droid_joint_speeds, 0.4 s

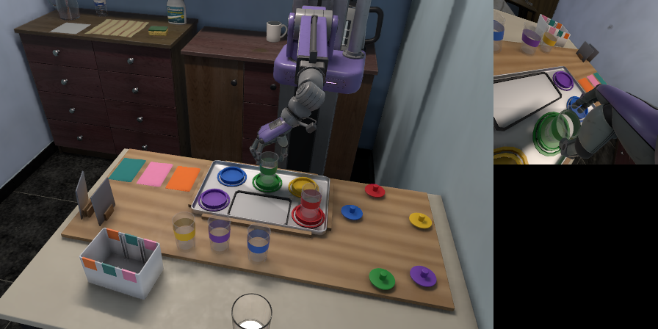R joints -9 84 17 -37 -75 80, 601 -17 952, 0 0 -100, 43 -90 0, 59, tips 15 10 122, 24 83 123, 6 83 123, -7 29 65, -17 31 56. Torso joints 704. Base. Camera 1564 181 1662, -77 -22 -60, -29 96 2

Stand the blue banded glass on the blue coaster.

[0.00, 0.14, 0.029, 0.02, -0.11, -0.09, 0.17, 0.000, -0.011, 0.000, 0.000, 0.020, -0.002, 0.000, 0.016, 0.000, 0.000, 0.002, 0.022, 0.000, 0.001, 0.022, 0.000, 0.000, 0.000, 0.000]
